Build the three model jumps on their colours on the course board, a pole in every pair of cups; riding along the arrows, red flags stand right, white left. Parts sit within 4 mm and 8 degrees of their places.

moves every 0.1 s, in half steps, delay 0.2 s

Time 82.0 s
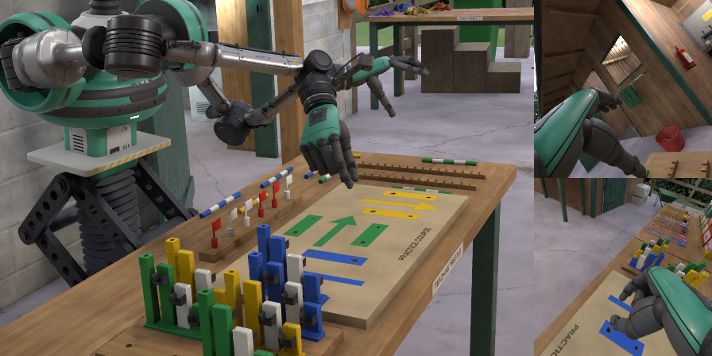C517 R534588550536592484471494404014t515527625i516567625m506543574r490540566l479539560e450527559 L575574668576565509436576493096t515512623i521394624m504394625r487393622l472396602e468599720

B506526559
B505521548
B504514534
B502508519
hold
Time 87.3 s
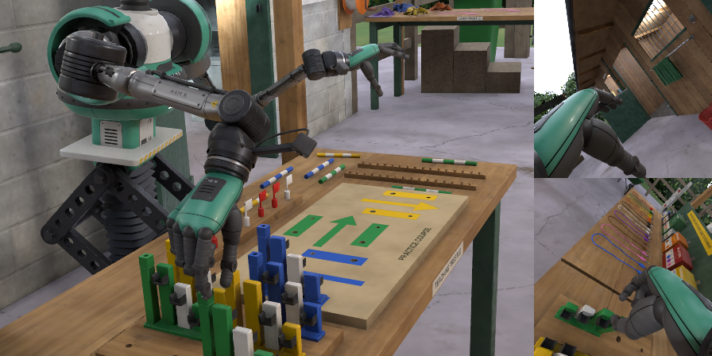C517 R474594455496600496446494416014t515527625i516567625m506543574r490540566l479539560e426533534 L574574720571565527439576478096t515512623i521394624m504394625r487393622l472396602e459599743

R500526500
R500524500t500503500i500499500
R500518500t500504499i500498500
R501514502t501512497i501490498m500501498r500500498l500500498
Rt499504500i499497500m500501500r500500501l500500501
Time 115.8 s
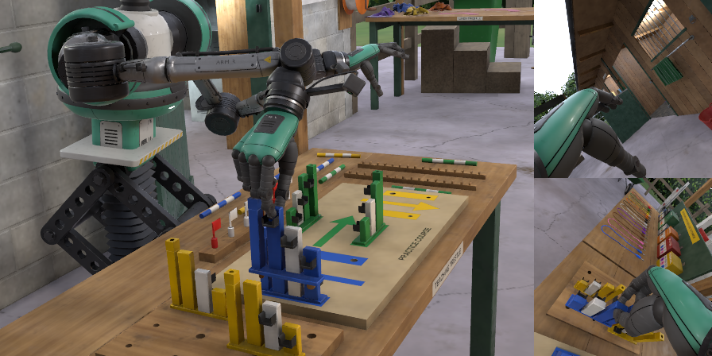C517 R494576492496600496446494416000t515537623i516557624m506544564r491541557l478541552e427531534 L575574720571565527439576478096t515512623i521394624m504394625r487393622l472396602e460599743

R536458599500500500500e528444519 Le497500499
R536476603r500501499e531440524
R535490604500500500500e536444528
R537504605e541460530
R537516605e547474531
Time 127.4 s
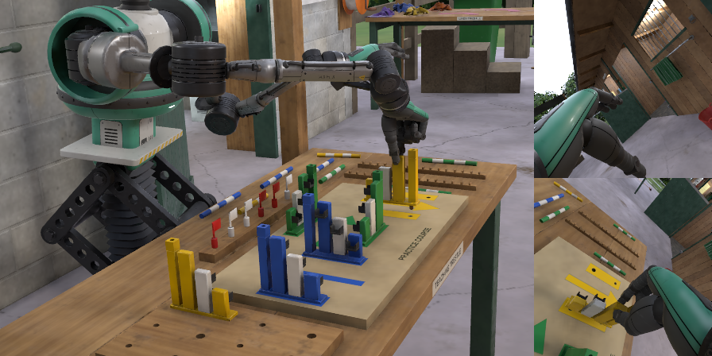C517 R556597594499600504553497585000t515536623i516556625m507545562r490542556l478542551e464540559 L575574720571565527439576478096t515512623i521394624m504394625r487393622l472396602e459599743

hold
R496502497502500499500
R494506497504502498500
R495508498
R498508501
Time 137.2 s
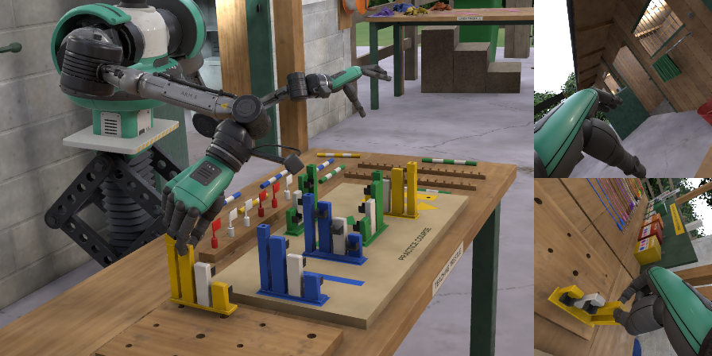C517 R459594502463592514450493414000t515537623i516558624m507543568r490540560l479540555e416534558 L564589726572565526439576478096t515512623i521394624m504394625r487393622l472396602e450604759

R528398535501478502500m500500497r500501497l500500498e487468501 Le500500500
R543406549500472500500e492470502
R554418561500466500500m500501497l500501498e497474504
R562436571500458500500e502478504
R568448579500452500500r499501499
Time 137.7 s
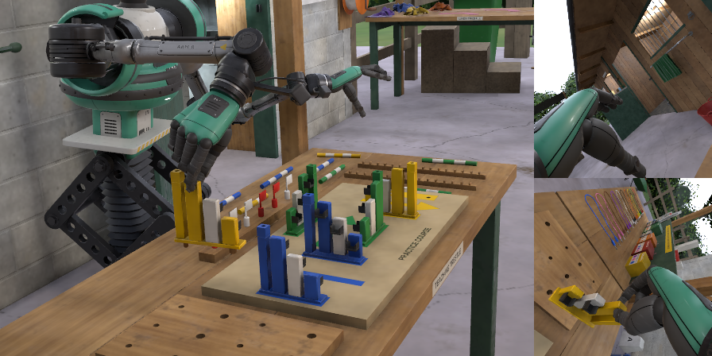C517 R466571510462592507467493406000t515537623i516558624m507544565r491541557l479540552e413527559 L564589726572565527439576478096t515512623i521394624m504394625r487393622l472396602e450604759

R571464584501448502500
R575474587501444502500
R576482588500440500500
R574488589502438499500e510484506
R573494588502434499500
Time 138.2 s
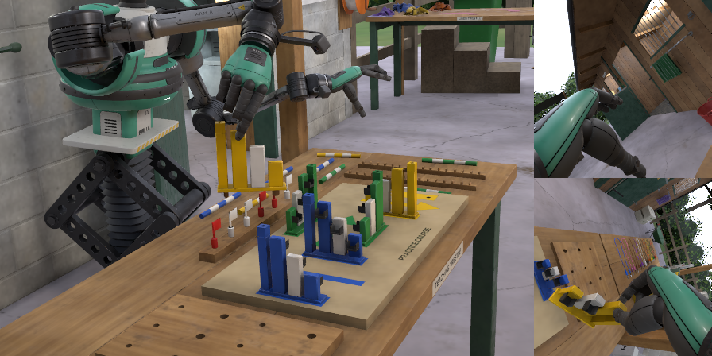C517 R485560530462592489513493401000t515537623i516558624m507545563r490542556l478541551e415523560 L564589726572565526439576478096t515512623i521394624m504394625r487393622l472396602e450604759

R575498587502432499500
R575500587502432499500
R574500589502432499500
R573500588502430499500
R575500587502428499500e517494506
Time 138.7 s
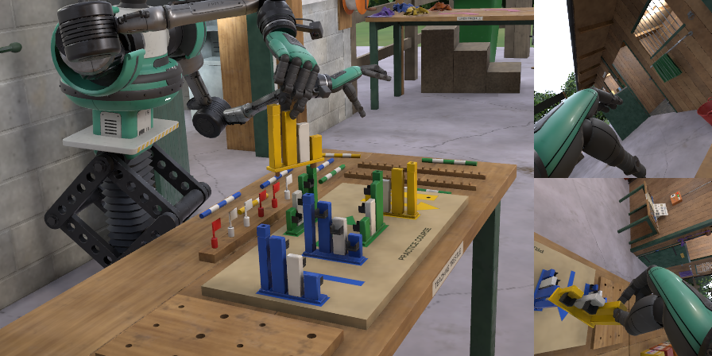C517 R508559555477592468572495431000t515537623i516558624m507545563r490542556l478541551e420521561 L564589726572565526439576478096t515512623i521394624m504394625r487393622l472396602e450604759

R575498587502430499500e521490509
R574498585502430499500e526494511
R574500585504430498500e529498511
R573500583504432498500
R575500582502434499500
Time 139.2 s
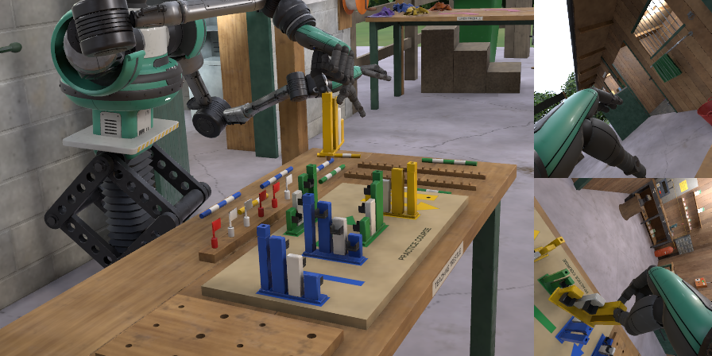C517 R526560575497592461598496482000t515537623i516558624m507545563r490542556l478541551e427519564 L564589726572565526439576478096t515512623i521394624m504394625r487393622l472396602e450604759

R575502582502434499500
R575508582504436498500
R576512579504438498500e560512535
R575522578504442498500e566518541
R574532576502448499500e574528551
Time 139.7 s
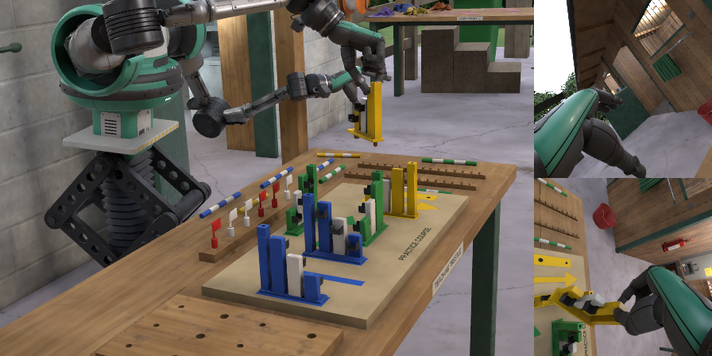C517 R547561598518593468591497541000t515537623i516558624m507545563r490542556l478541551e441521571 L564589726572565527439576478096t515512623i521394624m504394625r487393622l472396602e450604759

R569550572502452499500e571540555
R566560566502458499500
R555578554502466499500
R544594542502472499500
R531598527502480499500
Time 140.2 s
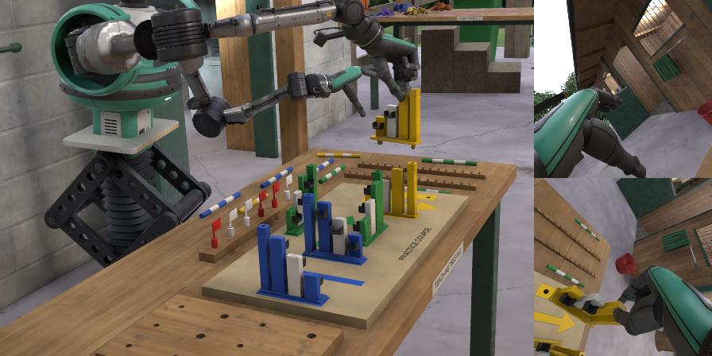C517 R566572618529594480564497577000t515537623i516558624m507545563r490542556l478541551e459531586 L564589726572565527439576478096t515512623i521394624m504394625r487393622l472396602e450604759

R518592515502486499500
R508572507500492500500
R501550502499496498500
R500524500
hold
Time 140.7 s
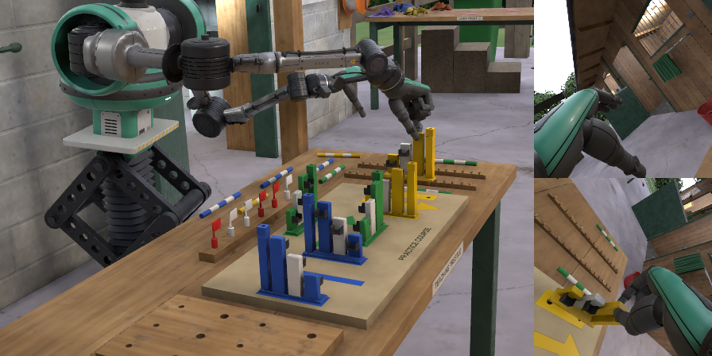C517 R572595624532594486551496586000t515537623i516558624m507545563r490542556l478541551e465544594 L564589726572565526439576478096t515512623i521394624m504394625r487393622l472396602e450604759

hold
hold
R496504497503500501500
R494508494
R495510496503498501500
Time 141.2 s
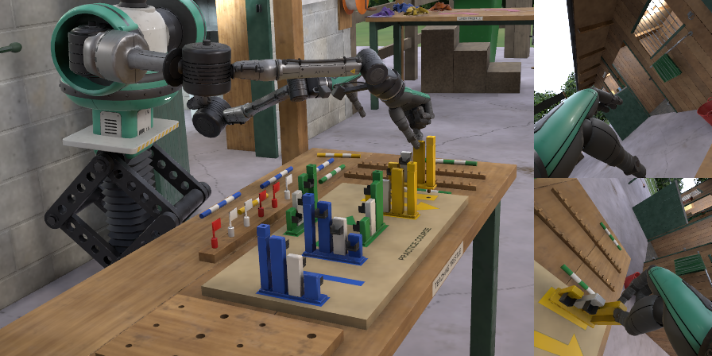C517 R572597624532593486551495586000t515537623i516558624m507545563r490542556l478541551e464545594 L564589726572565526439576478096t515512623i521394624m504394625r487393622l472396602e450604759

R502508499
R503510501
R503510501
R500514500e504500503
R498518501
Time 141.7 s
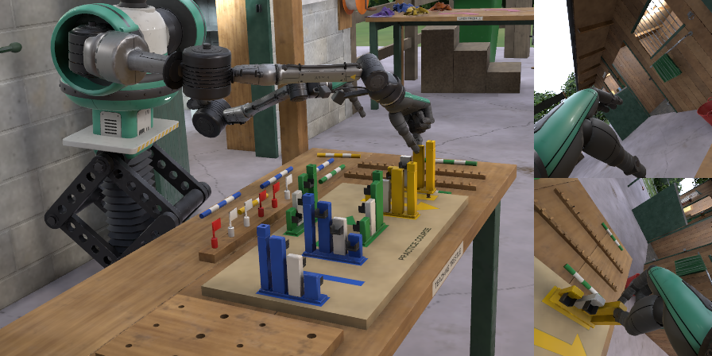C517 R571600623532594488550494586000t515537623i516558624m507545563r490542556l478541551e464547594 L564589726572565526439576478096t515512623i521394624m504394625r487393622l472396602e450604759

hold
R498504501
hold
hold
hold
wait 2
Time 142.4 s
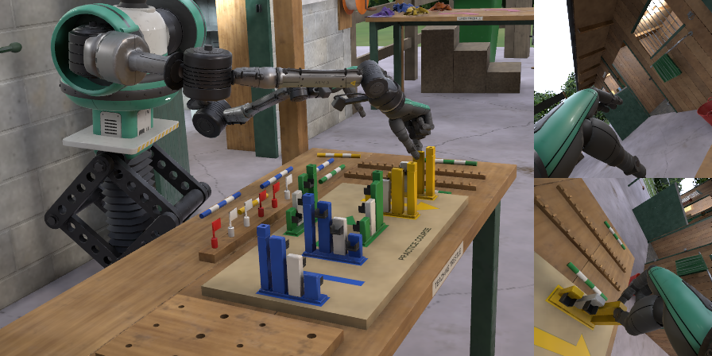C517 R571602623532594488550494586000t515537623i516558624m507545563r490542556l478541551e464547595 L564589726572565526439576478096t515512623i521394624m504394625r487393622l472396602e450604759

R498502501
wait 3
Li499500500m500507500r500502500
Li497500500m500533494r500520501l501508504
Li495500500m501555473r501552487l503537506
Lm502549457r502561457l507561486
Li497500500m502525462r502539448l506551460
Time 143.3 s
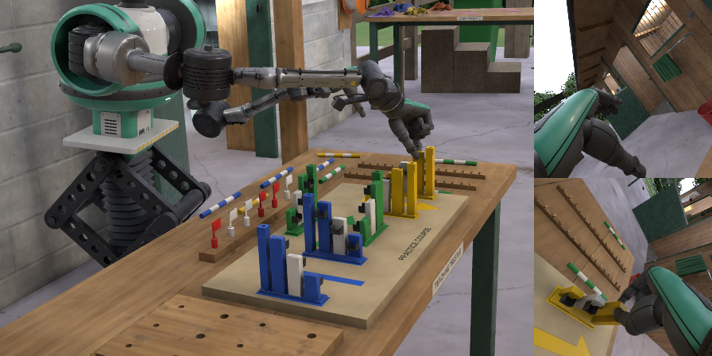C517 R571602623532594488550494586000t515537623i516558624m507545563r490542556l478541551e464547594 L564589726572565526439576478078t515512623i517395624m505442608r488435615l474423609e450604759

Lm501507480r502512463l504524457
Lm500502493r501501489l500503472
Lm500501495r500500498l500500492
Rt503520492i504480491r500501500 L500500500498498501500t500498501i500507502r500500497l500500496
R500502500t501507498i501493498 L504498503498490508500t500492501i500512501
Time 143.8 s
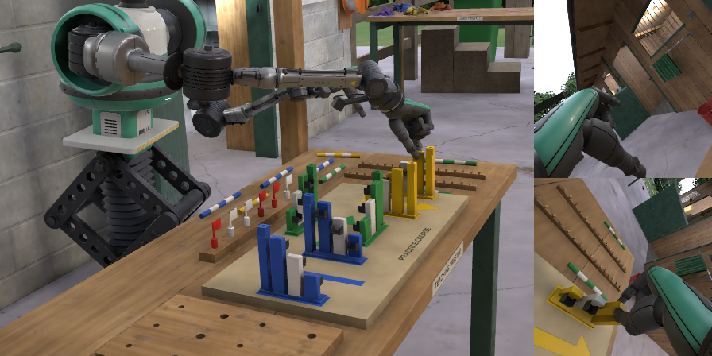C517 R571602623532594488550494586000t515537623i516558624m507545563r490542556l478541551e464547594 L564589726572565526439576478071t515512623i515395624m506457577r490460570l479461562e450604759

Rt500499500i499500500r500499500 L510496506494482517500t500488501i500515501
Rt499499500i497501500r500499500 L516496507487470526500t500487501i500511500
Rt500498500i499501500 L518496508482458533500i500511500e569488414
R500500500t500498500i499502500 L517496506476452539500i500512500e590466428
R500494500t501497500i500503500 L518494508471450539500t500497498i500511500e601446451
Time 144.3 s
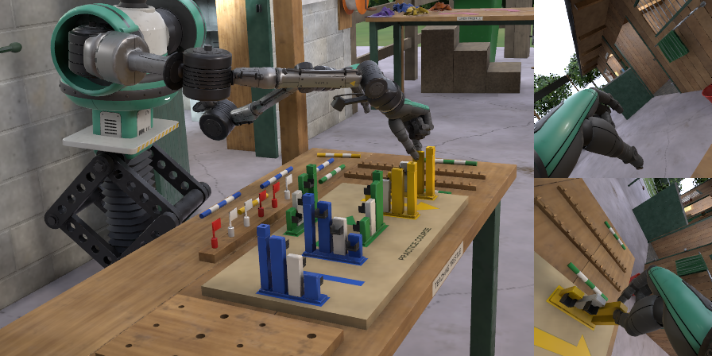C517 R571603623532594488550494586002t515535623i516560625m507545563r490541556l478541551e464547595 L566589729552578533434562458046t515497626i515414626m506457575r490460566l478461560e460603746

R500478500t500498500 L517492514466448534500t500492499i500512500e593440449
R500460500t500496500i500502500m500498503r500499502l500499503 L516494516463448532500t500489500i500512500e577440437
R497444499501502502500t500496500i499502500m500499507r500499506 L515496515459448529500t500488500i500513500e565436439
R495430496502506504500t500496501m500499507r500499505l501497504 L516496516461450524500t500489500i501513500
R487412489502514508500m500500503l501499505 L519496522466458517500t499490500i500506500
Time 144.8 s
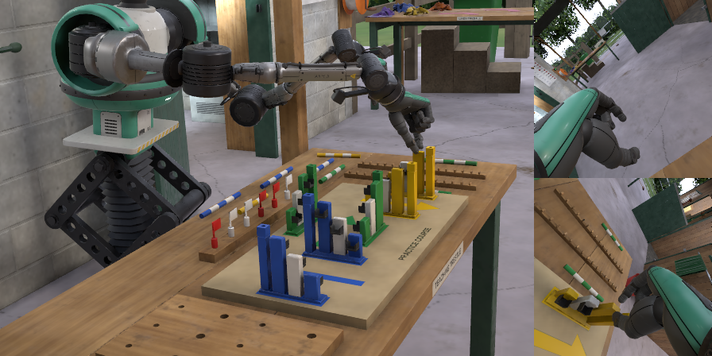C517 R571595623532594488551494586008t515530623i515564625m507543566r490540559l478541554e464544593 L569589731511598519451522416025t515486624i515434626m506457575r490460566l478461560e482588731

R472402479505524513500i500501500m500500502r500500502 L522500527472470511500t500490500i501505500
R452412462513540523500m499500502r500500502e469436456 L524498528485484506500t500489500i500503500
R436434446518554529500r500500502l500500502 L522498524t500488500
R429462437523558529500m500500502r500500502 L512498514t500497499i500505498
R432484439522554524500m500500502r500500502 Lt501490496i502512495m500500498r500499498l501499498
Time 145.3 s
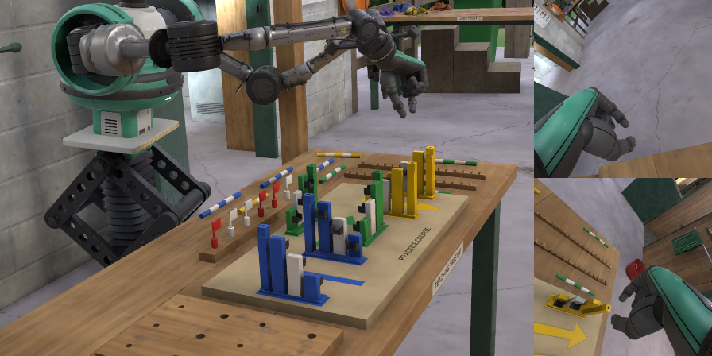C517 R559573614511599490578498563012t515528624i515566625m506543571r490540564l479539559e457529584 L574589737499600501472500404002t515467625i516443626m506457575r490460566l478461560e491576727

R449504453517538518500 Lt500496500i500499500m500499500r500500499l501500500
R468514472510522510500m500501502 Lt500494499i500503499m500500499r500500499l500500499
R484514488 L501500502t501486495i502512495m500500497r500500497l500500498
R496504497501502502500 Lt502479490i504521489
Lt502485494i503514493m500500497r500500497l501499497
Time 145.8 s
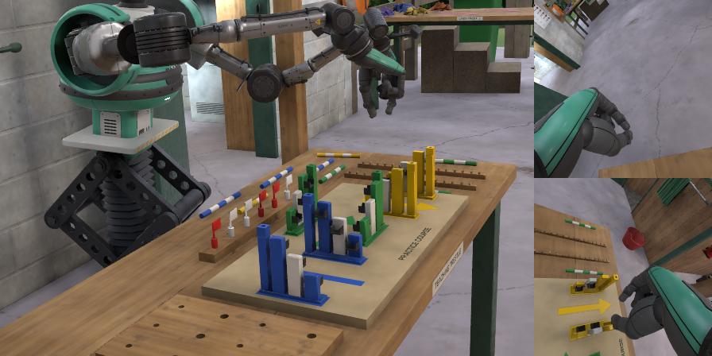C517 R548575605498600500591502541012t515528624i515566625m506543574r490540566l479539560e447528574 L574588737499600501471501404000t515460622i517450623m506457572r490460564l479461558e491576727

Lt501495498i501505498m500500497r500500497
Lt500505502i499491503m500500504r500500504l500500503
Lt500505502m500501504
Lr499499503 B501497498
Li500498500m500500501r500500501 B502487491
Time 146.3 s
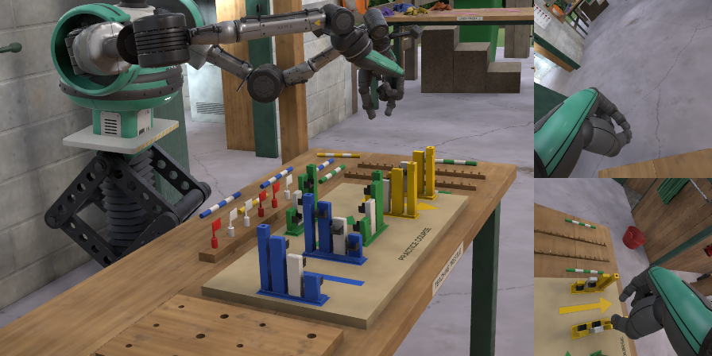C517 R549575605498600499591502541012t515528624i515566625m506543574r490540566l479539560e447528574 L574588737499600501471501404000t515463624i516444625m506457573r490460565l479461559e491576727

R498500496 Lt500499500m500499501 B505473481
Lt500499500 B507459472
B509448465
Li499501500 B509441460
B510439458
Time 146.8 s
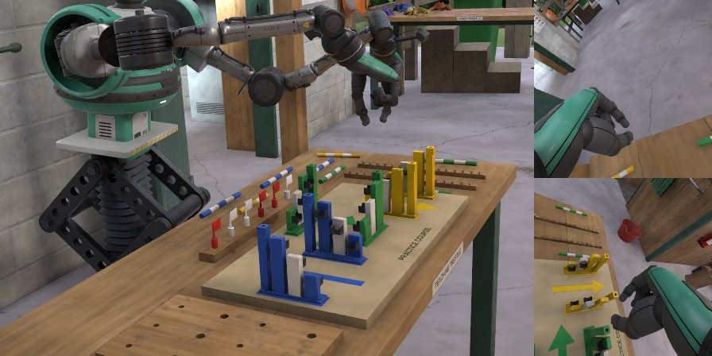C517 R538575573498600499594502533012t515528624i515566625m506543574r490540566l479539560e437528555 L577589702499600501463500407000t515464624i516442625m506456575r490460566l479461559e492576705

Li500501500 B509441459
B509446462
B507455468
B506466476
L502502508 B504480486
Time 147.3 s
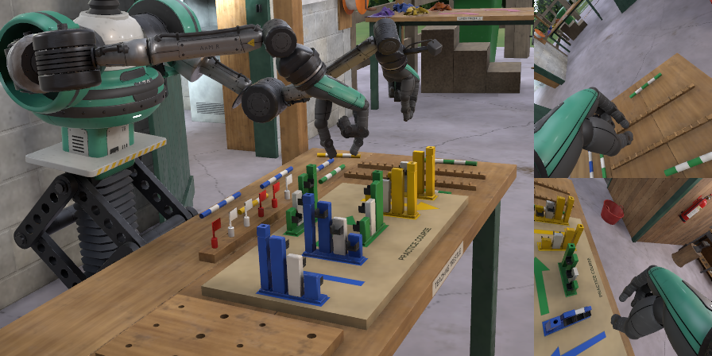C517 R519575529498600500598502521012t515528624i515566625m506543574r490540566l479539560e413528522 L573588653499600502451501413000t515464624i516443625m506456575r490460566l479461559e490576662

hold
hold
hold
hold
hold
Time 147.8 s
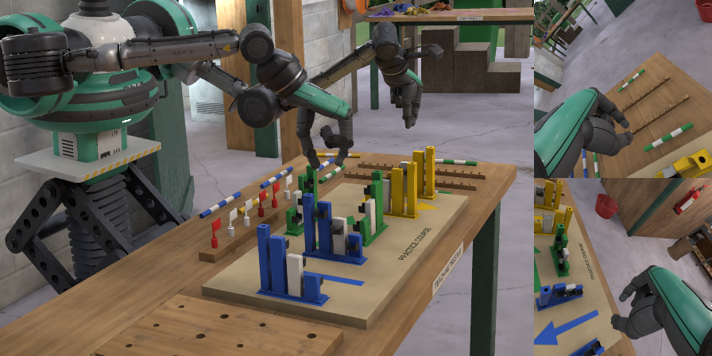C517 R515574524498600500598502518012t515528624i515566625m506543574r490540566l479539560e409528517 L573589646499600501449500414000t515464624i516443625m506456575r490460566l479461559e489576655

hold
hold
hold
hold
hold
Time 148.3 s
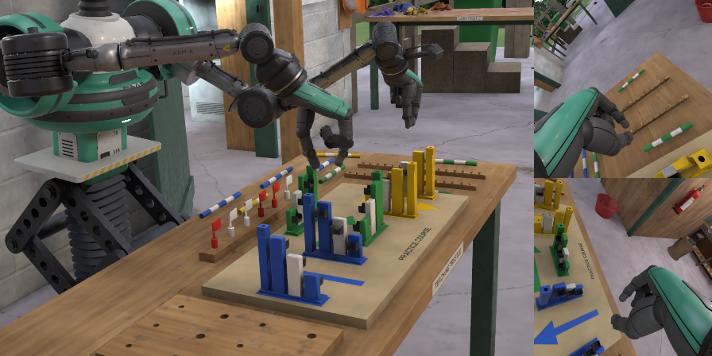C517 R515575523498600500598502518012t515528624i515566625m506543574r490540566l479539560e409528517 L572589645499600501449501414000t515464624i516443625m506456575r490460566l479461559e489576655

L498520496
L496544493
L497576495
L499594498
L497602499
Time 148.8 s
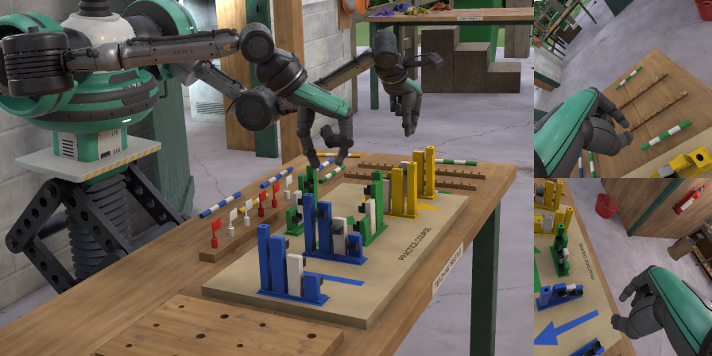C517 R515575523498600500598502518012t515528624i515566625m506543574r490540566l479539560e409528517 L572597644499600501449501414000t515464624i516443625m506456575r490460566l479461559e487579655

L497594499
L499572498
L500548500
L500522500
L498506501
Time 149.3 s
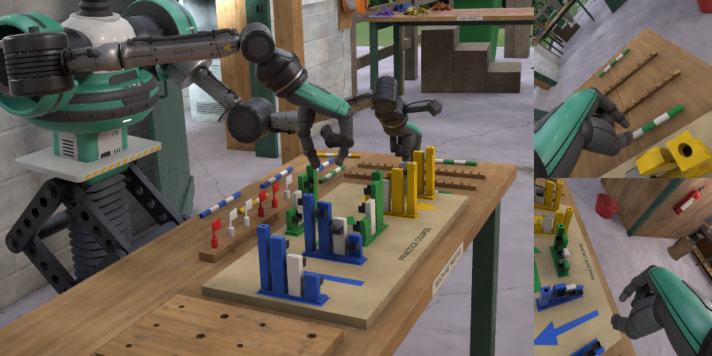C517 R515575523498600500598502518012t515528624i515566625m506543574r490540566l479539560e409528517 L572619643499600501449501414000t515464624i516443625m506456575r490460566l479461559e482585657

hold
hold
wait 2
L503510501499498498500
L505522502
L503526501
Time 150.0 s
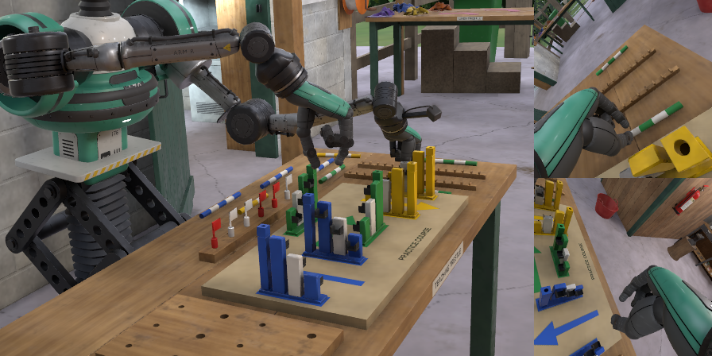C517 R515575523498600500598502518012t515528624i515566625m506543574r490540566l479539560e409528517 L572621644500600501449501414000t515464624i516443625m506456575r490460566l479461559e482586657

L503520501
L500516500
L498510501
L489504506
L479500512
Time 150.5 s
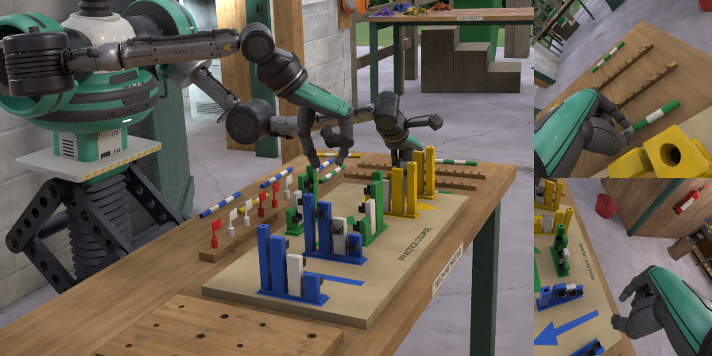C517 R515575523498600500598502518012t515528624i515566625m506543574r490540566l479539560e409528517 L572626644500600501450501414000t515464624i516443625m506456575r490460566l479461559e481586657

L471500518t500499500
L466500521
L462500523
L459500525
L455500527
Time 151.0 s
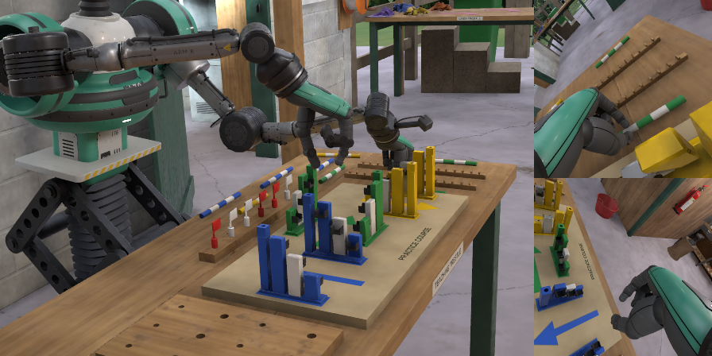C517 R515575523498600500598502518012t515528624i515566625m506543574r490540566l479539560e409528517 L566626648501600501449501414000t515463624i516443626m506456575r490460566l479461559e475594661

L454500528
L452500529
L452500529
L454500528e464522529
L454500528e466520530
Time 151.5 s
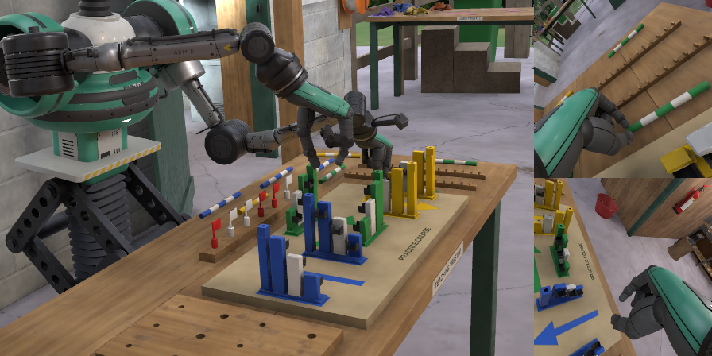C517 R515575523498600500598502518012t515528624i515566625m506543574r490540566l479539560e409528517 L554626655501600501449501414000t515463624i516443625m506456575r490460566l479461559e464602667

L455500527
L457500526
L462500523
L466500521
L469500519
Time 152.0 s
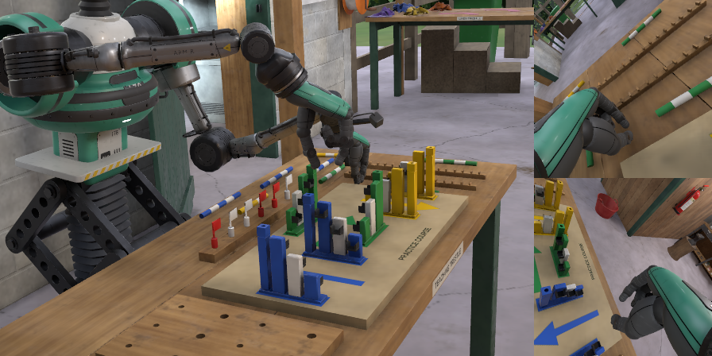C517 R515575523498600500598502518012t515528624i515566625m506543574r490540566l479539560e409528517 L542626662501600501449501414000t515463624i516443625m506456575r490460566l479461559e454606673

L474500514
L486498508
L495494503
L500486500
L500478500
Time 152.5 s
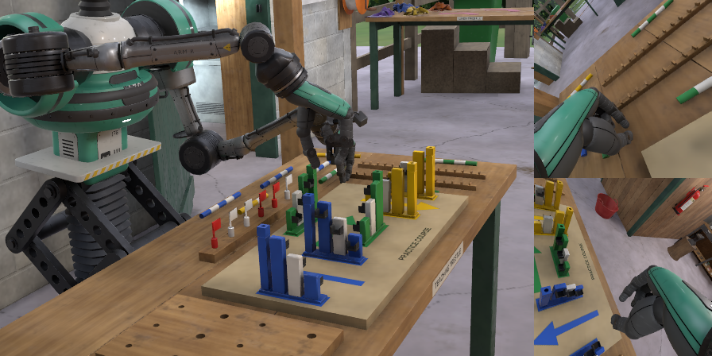C517 R515575523498600500598502518012t515528624i515566625m506543574r490540566l479539560e409528517 L536626665500600501449501414000t515463624i516443625m506456575r490460566l479461559e450608676

L500468500
L500464500
L500476500
hold
hold
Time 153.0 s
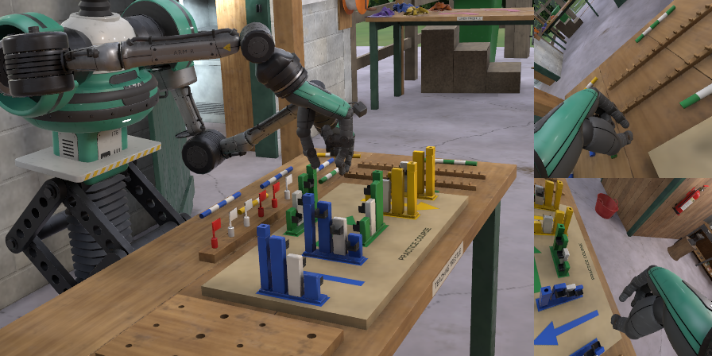C517 R515575523498600500598502518012t515528624i515566625m506543574r490540566l479539560e409528517 L536619665500600501449501414000t515463624i516443625m506456575r490460566l479461559e452607675

B500500501
B500499510
B501499527
B502498545
B503498556
B502498560
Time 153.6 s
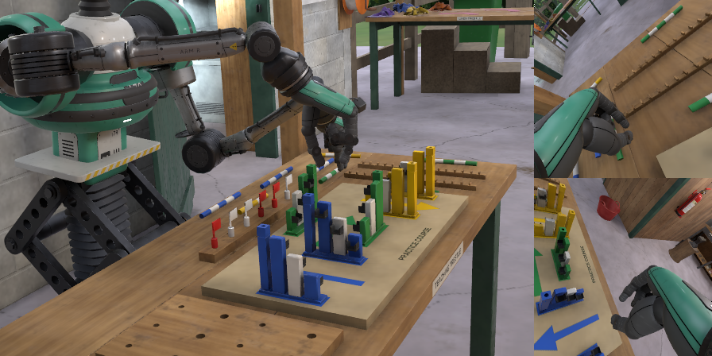C517 R520575528498600500597502523012t515528624i515566625m506543574r490540566l479539560e418528517 L534618672500600501454501411000t515463624i516443625m506456575r490460566l479461559e450607678

B502499555
L498498501 B502499542
B501499524
hold
hold
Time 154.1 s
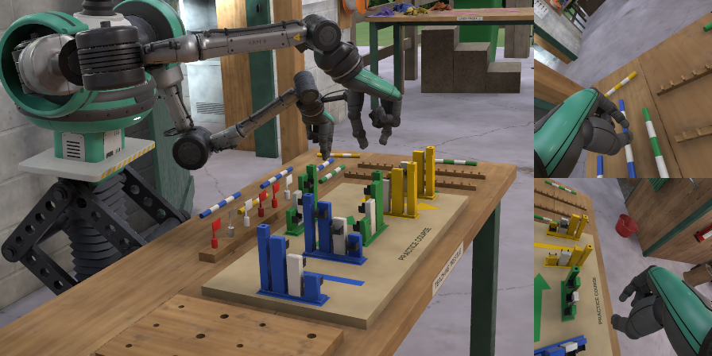C517 R539575553498600499591502541012t515528624i515566625m506543574r490540566l479539560e438528522 L526619696500600500471500404000t515463624i516443625m506456575r490460566l479461559e442607686

hold
hold
hold
hold
hold
